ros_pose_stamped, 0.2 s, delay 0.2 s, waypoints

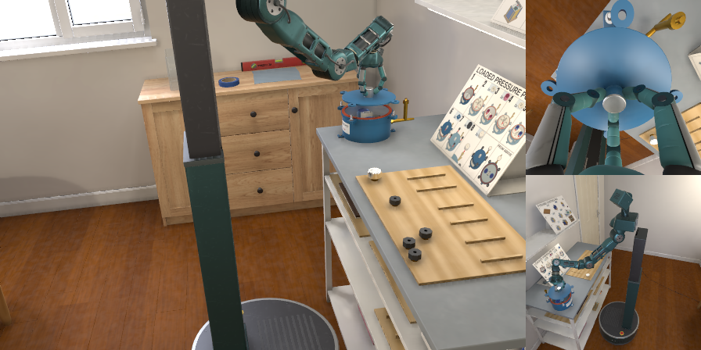R 485 361 173, 0 -1 -100, 27 -96 1, 27, tips 0 -21 151, 21 12 151, -17 10 151. Base. Camera -83 -1428 782, 8 89 -45, 99 -13 -8
pose: {position: {x: 0.4853, y: 0.3609, z: 0.1729}, orientation: {x: 0.991, y: 0.136, z: -0.001, w: 0.004}}
gripper: {position: 0.0268}
thumb: {thumb_x: 0.0000, thumb_y: -0.0213, thumb_z: 0.1512}
index: {index_x: 0.0206, index_y: 0.0119, index_z: 0.1508}
middle: {middle_x: -0.0174, middle_y: 0.0100, middle_z: 0.1512}
base: {forward: 0.0000, left: 0.0000, turn_left: 0.000}

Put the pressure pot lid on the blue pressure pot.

pose: {position: {x: 0.4829, y: 0.3731, z: 0.1534}, orientation: {x: 0.987, y: 0.162, z: -0.003, w: 0.000}}
gripper: {position: 0.0130}
thumb: {thumb_x: 0.0000, thumb_y: -0.0036, thumb_z: 0.1423}
index: {index_x: -0.0014, index_y: -0.0021, index_z: 0.1378}
middle: {middle_x: 0.0037, middle_y: -0.0060, middle_z: 0.1372}
